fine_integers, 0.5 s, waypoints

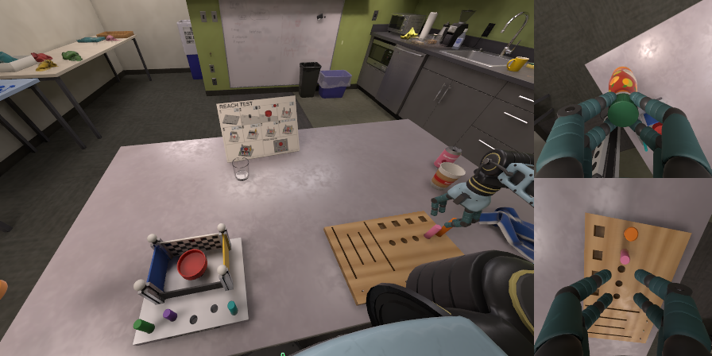R 191 -708 903, 0 2 -100, -100 9 0, 29, tips 19 -23 131, 19 23 132, -19 23 131, -19 -23 131. L 491 469 1147, 0 0 -100, 74 -67 0, 16, tips 19 16 130, 19 -16 130, -19 -12 130, -19 12 130. Base. Camera 126 -36 1426, 64 -31 -71, -43 -90 0
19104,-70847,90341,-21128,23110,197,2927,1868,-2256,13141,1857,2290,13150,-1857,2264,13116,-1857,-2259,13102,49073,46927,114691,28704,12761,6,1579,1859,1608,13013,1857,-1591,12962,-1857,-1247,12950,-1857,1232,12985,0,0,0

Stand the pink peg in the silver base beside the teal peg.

18882,-71260,88971,-21165,23207,14,2920,1868,-2252,13143,1857,2283,13156,-1857,2296,13123,-1857,-2261,13108,49027,46937,114847,28697,12758,-8,44,1739,-883,11723,2557,2008,10512,-1057,1554,11348,-1057,-1668,11283,1,-16,0
